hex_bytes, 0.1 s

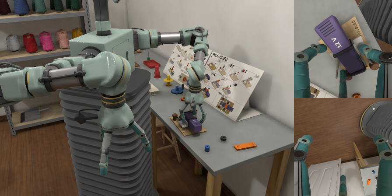R -93 442 575, 0 100 0, 37 0 93, 142, tips 0 -82 147, 71 41 147, -71 41 147. L 214 668 1129, -1 100 2, -96 -1 -26, 83, tips 0 50 147, 43 -25 147, -42 -25 146. Base. Camera 732, -1 44 90, 100 3 0

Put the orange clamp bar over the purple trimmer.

8008008008008008000008008008008008008008008008008027FB794800800800696800800800800800800800800800800800800
